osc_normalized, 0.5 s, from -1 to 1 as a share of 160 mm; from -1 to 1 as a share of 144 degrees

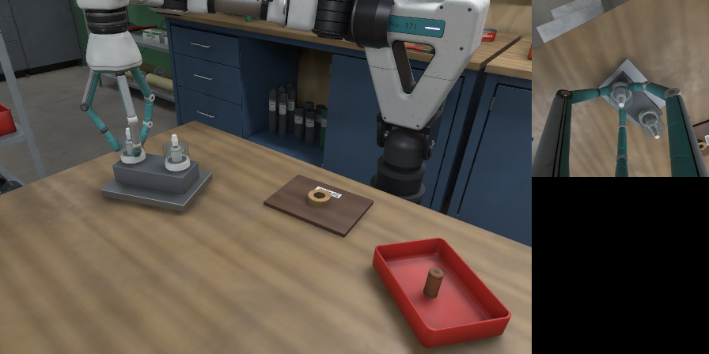R 582 -319 85, 0 0 -100, -59 81 0, 37, tips 0 -24 198, 26 8 199, -18 16 199. Camera 947 282 410, -68 -53 -51, -62 79 1

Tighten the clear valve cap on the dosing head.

[0.009, -0.004, -0.001, -0.002, -0.001, -0.016, 0.75, 0.000, 0.000, 0.000, -0.020, 0.034, -0.008, -0.016, -0.042, -0.007]
